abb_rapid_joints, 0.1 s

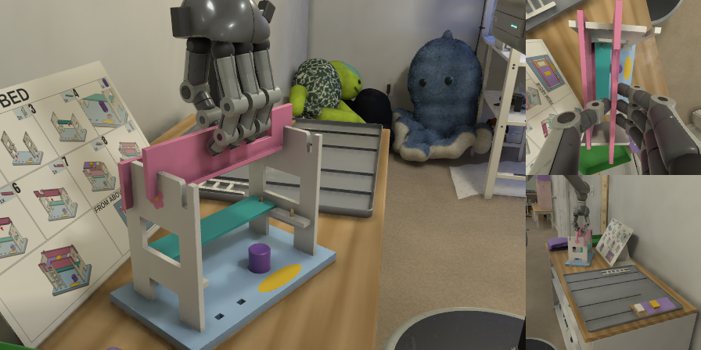R joints -37 48 1 78 -15 65 -131, 571 401 233, -5 2 -100, -86 51 5, 5, tips 0 -15 176, 30 12 179, 0 13 178, -30 13 178. Torso joints 835. Base. Camera 415 998 429, 16 -91 -39, -98 -18 1
MoveAbsJ [-36.6,48.2,0.5,78.0,-14.7,64.6,-131.5], vmax, fine, tool0;
g_MoveTo 5.2;
Set_thumb [0.0,-15.4,176.5];
Set_index [30.3,12.5,179.0];
Set_middle [0.0,13.1,178.2];
Set_ring [-30.3,13.3,178.5];
Set_torso [835.4];
Set_base [0.0,0.0,0.0];

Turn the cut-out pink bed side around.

MoveAbsJ [-36.6,48.2,0.5,78.1,-14.7,64.5,-131.4], vmax, fine, tool0;
g_MoveTo 0.0;
Set_thumb [0.0,-9.4,173.5];
Set_index [30.3,8.4,177.0];
Set_middle [0.0,11.1,177.2];
Set_ring [-30.3,10.3,177.5];
